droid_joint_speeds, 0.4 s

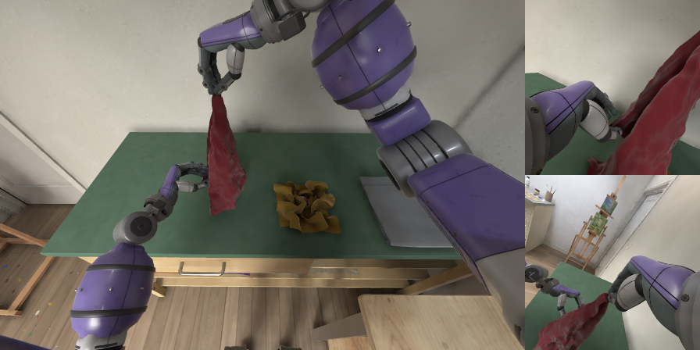R joints 77 12 -39 93 76 -81 -11, 465 88 540, 7 28 -96, 26 92 29, 0, tips 14 46 121, 16 58 125, 4 50 122, -13 51 122. L joints 0 12 6 110 57 -30 20, 469 166 285, 52 -76 -40, -85 -46 -24, 26, tips 15 -27 124, 21 -67 125, 4 -68 125, -12 -66 122. Torso joints 533. Base. Head 0 49. Camera 89 0 718, 66 0 -75, 0 -100 0

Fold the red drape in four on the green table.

[0.00, 0.00, 0.00, 0.00, 0.00, 0.00, 0.00, 1.00, 0.000, 0.000, 0.000, 0.000, 0.000, 0.000, 0.000, 0.000, 0.000, 0.000, 0.000, 0.000, 0.00, 0.00, 0.00, 0.00, 0.00, 0.00, 0.00, 0.85, -0.002, 0.013, 0.004, 0.000, -0.006, 0.002, 0.000, 0.002, 0.002, 0.000, -0.006, 0.000, 0.000, 0.000, 0.000, 0.000, 0.00, 0.00]
